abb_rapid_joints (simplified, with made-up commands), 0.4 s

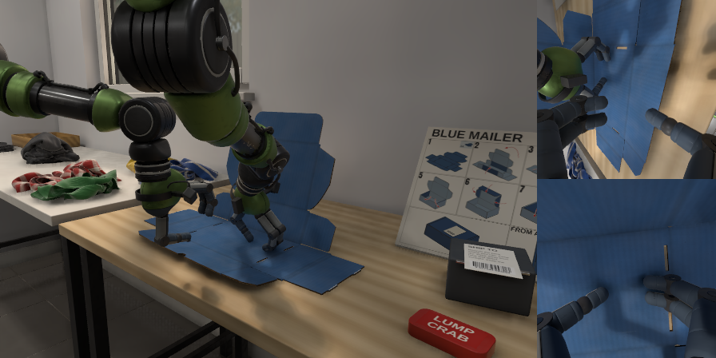R joints -23 2 67 41 -47 86, 465 -22 6, 25 -4 -97, -4 -100 3, 42, tips 0 -31 130, 12 28 130, -12 30 131. L joints -56 -18 98 -2 -79 55, 317 8 81, 67 -2 -74, -74 2 -67, 45, tips 0 32 129, 12 -30 131, -12 -31 130. Torso joints 797. Base. Camera -135 -561 330, 74 64 -21, 65 -76 1
T_ROB_R: MoveAbsJ [-22.7,1.9,66.5,41.5,-46.7,86.5], v10, fine, tool0;
T_ROB_R: g_MoveTo 42.5;
T_ROB_R: Set_thumb [0.0,-30.5,129.6];
T_ROB_R: Set_index [11.5,28.5,130.4];
T_ROB_R: Set_middle [-11.5,29.7,130.6];
T_ROB_L: MoveAbsJ [-56.4,-17.7,97.8,-1.7,-78.8,55.4], v10, fine, tool0;
T_ROB_L: g_MoveTo 45.2;
T_ROB_L: Set_thumb [0.0,31.7,129.4];
T_ROB_L: Set_index [11.5,-30.5,130.7];
T_ROB_L: Set_middle [-11.5,-30.7,130.2];
Set_torso [796.5];
Set_base [0.0,0.0,0.0];

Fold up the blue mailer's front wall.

T_ROB_R: MoveAbsJ [-23.0,2.1,64.4,41.0,-45.8,86.0], v30, fine, tool0;
T_ROB_R: g_MoveTo 44.8;
T_ROB_R: Set_thumb [0.0,-33.0,132.5];
T_ROB_R: Set_index [11.5,28.7,130.5];
T_ROB_R: Set_middle [-11.5,30.5,131.6];
T_ROB_L: MoveAbsJ [-50.6,-24.1,96.1,-1.6,-70.6,49.8], v200, fine, tool0;
T_ROB_L: g_MoveTo 46.0;
T_ROB_L: Set_thumb [0.0,32.2,129.4];
T_ROB_L: Set_index [11.5,-30.5,130.6];
T_ROB_L: Set_middle [-11.5,-31.0,130.3];
Set_torso [795.6];
